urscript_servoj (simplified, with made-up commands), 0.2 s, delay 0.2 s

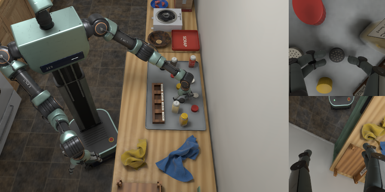R joints 46 -17 67 -13 -114 -83, 613 -99 1140, 0 0 -100, 0 100 0, 126, tips 0 -75 146, 12 74 147, -12 74 147. L joints 17 43 38 45 -69 48, 390 639 878, 0 -1 -100, -12 -99 1, 48, tips 0 33 130, 12 -32 131, -12 -32 131. Torso joints 916. Base. Camera 1083 -6 2309, -49 25 -83, 47 89 -1
right: servoj([0.8077, -0.2936, 1.1677, -0.2212, -1.9873, -1.4467])
right: rq_move(0)
right: set_thumb([0.000, -0.075, 0.146])
right: set_index([0.012, 0.074, 0.147])
right: set_middle([-0.012, 0.074, 0.147])
left: servoj([0.2946, 0.7543, 0.6697, 0.7851, -1.2000, 0.8293])
left: rq_move(157)
left: set_thumb([0.000, 0.033, 0.130])
left: set_index([0.012, -0.032, 0.131])
left: set_middle([-0.012, -0.032, 0.131])
set_torso([0.916])
set_base([0.000, 0.000, 0.0000])

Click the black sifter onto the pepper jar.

left: servoj([0.3356, 0.7323, 0.5923, 0.7616, -1.1641, 0.7950])
left: set_middle([-0.012, -0.033, 0.131])
